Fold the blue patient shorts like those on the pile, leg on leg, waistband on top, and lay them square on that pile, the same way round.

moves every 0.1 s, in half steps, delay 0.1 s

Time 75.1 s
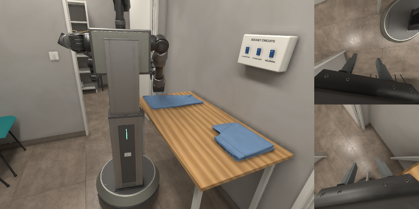C525 R502623669502591540600500494057e509613578 L376623595501598517495517402055e326529605

R503500499 B500500422
L502500501 B500500421
B500500417
B500500415
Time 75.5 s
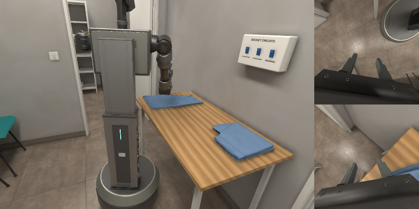C525 R536623651512591539596500471057e522613561 L397623609505598516472517406055e351529631

B500500416
B500500416
B500500416
B500500417
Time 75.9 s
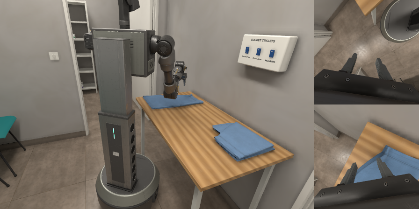C525 R567623623521591535585500448057e531613540 L422623618509598515449517416055e383529651

B500500420
B500500422
B500500425
B500500428
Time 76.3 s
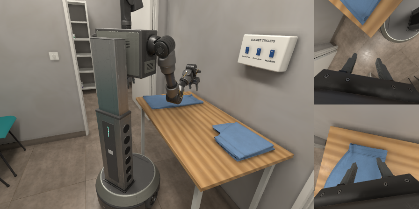C525 R591623586530591528568500427057e534613519 L450623621513598512428517433055e416529662

B500500433
B500500438
R497498501 B500500443
B500500449
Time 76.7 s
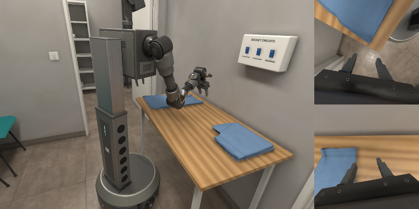C525 R602623557534591522553500415057e533613502 L470623618515598509417517448055e444529665

B500500455
R499500502 B500500461
L497500501 B500500468
B500500475
